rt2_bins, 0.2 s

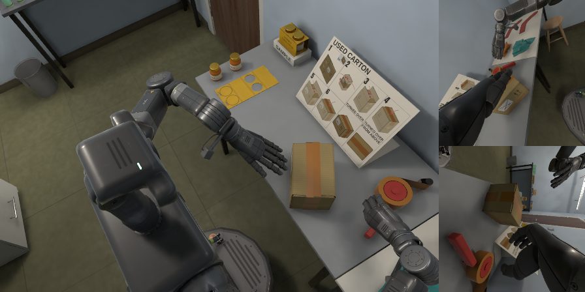R 543 -245 175, 70 22 -68, -30 95 0, 50, tips 15 14 125, 21 79 126, 4 80 126, -13 80 122, -28 82 110. L 306 89 261, -1 3 -100, -56 83 3, 30, tips 56 -104 75, 27 -144 97, 4 -153 102, -18 -145 97, -40 -123 85. Base. Camera 89 -280 1123, 17 48 -86, 83 -54 -14

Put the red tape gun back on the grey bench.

0 126 128 130 128 128 128 122 128 128 128 128 128 128 128 128 128 128 128 128 128 128 128 127 128 128 128 128 128 177 128 128 128 128 128 128 128 128 128 128 128 128 128 128 128 128 128 128
